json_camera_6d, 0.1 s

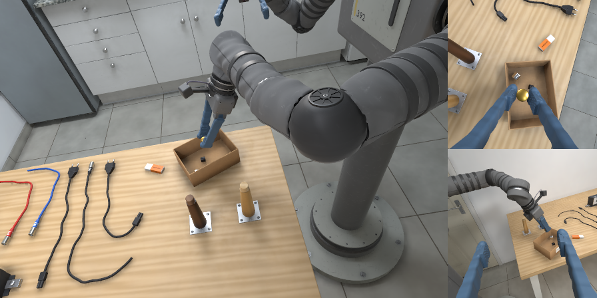R 50 -379 845, -4 90 -44, -98 6 20, 124. L -51 -28 809, -27 73 63, -28 -69 67, 21. Camera 699, -15 -65 -74
{"right": {"position": [0.050, -0.379, 0.845], "rotation": [-0.207, -0.439, -0.874, -0.977, 0.055, 0.204], "gripper": 0.124}, "left": {"position": [-0.051, -0.028, 0.809], "rotation": [-0.919, -0.008, -0.393, -0.281, -0.685, 0.672], "gripper": 0.021}}

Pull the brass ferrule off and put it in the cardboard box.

{"right": {"position": [0.050, -0.379, 0.845], "rotation": [-0.207, -0.440, -0.874, -0.977, 0.055, 0.204], "gripper": 0.124}, "left": {"position": [-0.042, -0.032, 0.848], "rotation": [-0.912, 0.010, -0.410, -0.308, -0.677, 0.669], "gripper": 0.000}}
